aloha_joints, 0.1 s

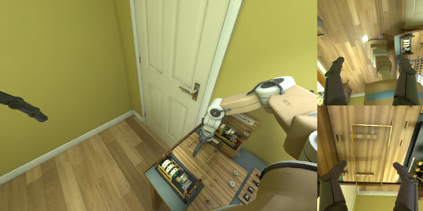R joints 73 59 -118 84 -46 -5 15, 321 -465 64, 1 0 -100, -18 98 0, 116, tips 0 -66 146, 0 66 146. L joints 148 3 -132 80 -68 63 -113, 400 160 530, 0 0 -100, 0 -100 0, 126, tips 0 75 146, 0 -74 147. Torso joints 667. Base. Head -30 40. Camera 89 -45 738, 66 -38 -65, -50 -87 0
[2.578, 0.052, -2.309, 1.394, -1.182, 1.092, -1.975, 1.00, 0.000, 0.075, 0.146, 0.000, -0.074, 0.147, 1.279, 1.024, -2.068, 1.467, -0.804, -0.084, 0.267, 0.92, 0.000, -0.066, 0.146, 0.000, 0.066, 0.146, 0.667, 0.000, 0.000, 0.000, -0.519, 0.700]

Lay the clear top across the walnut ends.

[2.578, 0.051, -2.310, 1.393, -1.181, 1.093, -1.976, 1.00, 0.000, 0.075, 0.146, 0.000, -0.074, 0.147, 1.229, 0.937, -2.065, 1.339, -0.781, -0.037, 0.257, 0.92, 0.000, -0.067, 0.146, 0.000, 0.066, 0.146, 0.667, 0.000, 0.000, 0.000, -0.518, 0.700]
